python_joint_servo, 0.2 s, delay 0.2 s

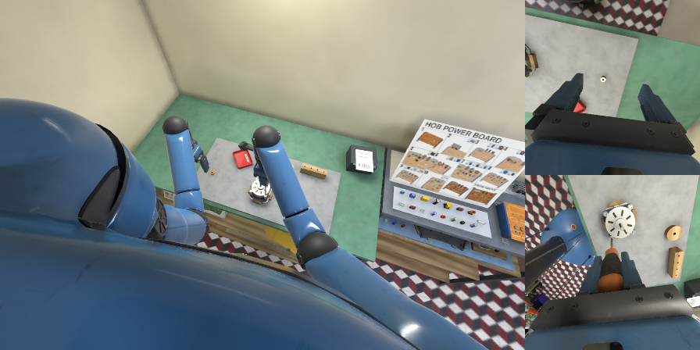R joints -48 32 77 0 -109 135, 438 179 222, 0 -1 -100, 100 5 0, 30. L joints 40 11 99 0 -109 -34, 399 480 165, 0 0 -100, -10 99 0, 94. Torso joints 803. Base. Head 25 60. Camera 88 28 912, 45 21 -87, 43 -90 0
right.servo_j([-0.836, 0.555, 1.339, -0.006, -1.902, 2.359])
right.gripper.move(0.030)
left.servo_j([0.690, 0.186, 1.721, -0.002, -1.908, -0.589])
left.gripper.move(0.094)
torso.move(0.803)
base.move(0.000, 0.000, 0.000)
head.move(0.441, 1.053)

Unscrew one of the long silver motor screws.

right.servo_j([-0.838, 0.549, 1.341, -0.001, -1.894, 1.728])
right.gripper.move(0.024)
left.servo_j([0.689, 0.187, 1.720, -0.002, -1.909, -0.588])
head.move(0.438, 1.053)
